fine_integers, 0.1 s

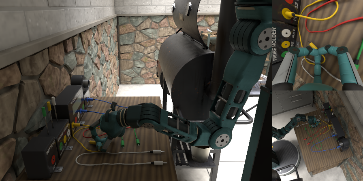R 580 -34 889, 54 -24 -81, -73 33 -59, 0, tips 0 -5 135, 9 5 138, -9 5 138. Base. Camera 493 626 1354, -8 -93 -37, -100 9 -2
57994,-3438,88870,-14640,22690,-7393,0,0,-458,13549,874,504,13806,-873,504,13801,0,0,0

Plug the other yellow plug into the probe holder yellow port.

58034,-3441,88803,-14692,22692,-7402,1569,0,642,12349,-1326,-696,11506,1327,-696,11501,-1,0,1
